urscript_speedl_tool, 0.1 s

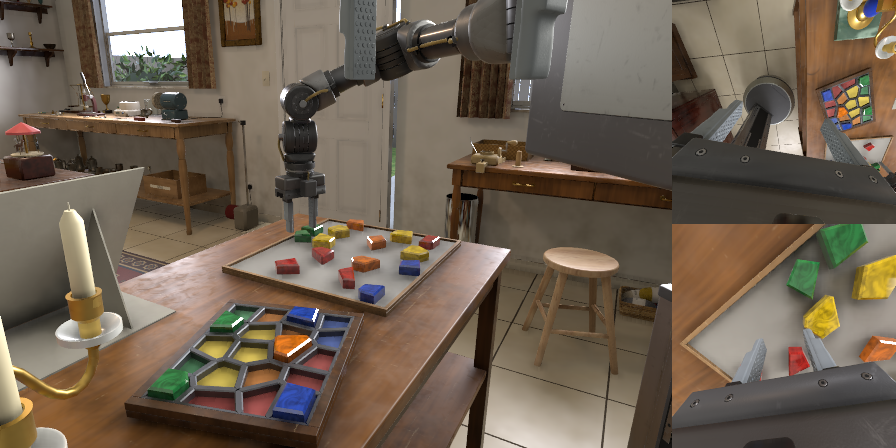R -84 330 1075, 0 100 0, 81 0 59, 53. L 55 -12 285, 0 100 0, -64 0 77, 110. Base. Camera 406, 0 29 96, 100 0 0

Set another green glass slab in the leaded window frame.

speedl(in_tool([0.161, 0.071, 0.007, 0.04, -0.02, 0.73]), a=5) # right
rq_move(133) # right
speedl(in_tool([0.000, 0.000, 0.000, 0.00, 0.00, 0.00]), a=5) # left
rq_move(0) # left
set_base([0.000, 0.000, 0.00])
